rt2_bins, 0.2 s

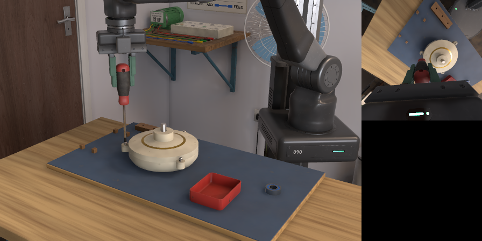R 358 -588 220, 0 0 -100, -20 98 0, 31. Camera 1434 -517 529, -93 6 -36, 6 100 1

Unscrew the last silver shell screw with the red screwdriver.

0 129 126 128 129 129 214 205
